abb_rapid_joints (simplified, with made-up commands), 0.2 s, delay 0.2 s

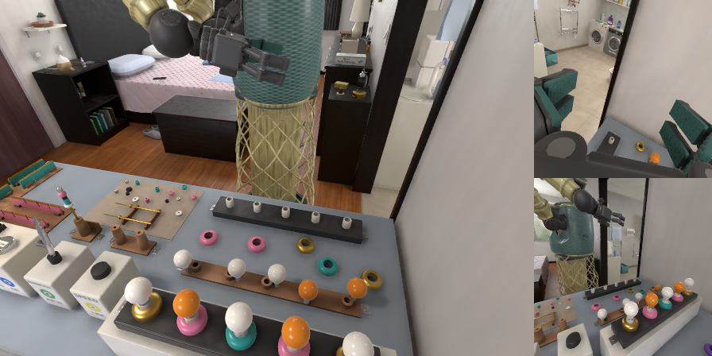R joints 141 36 28 118 46 -44 53, 635 -12 495, -6 96 -27, 100 6 0, 112. Torso joints 785. Camera 1251 -50 656, -79 0 -61, 1 100 -1
MoveAbsJ [141.0,36.4,28.3,117.9,45.7,-44.0,53.5], v10, fine, tool0;
g_MoveTo 111.9;
Set_torso [784.5];

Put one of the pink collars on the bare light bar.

MoveAbsJ [137.4,37.2,31.3,118.5,45.0,-37.2,54.8], v150, fine, tool0;
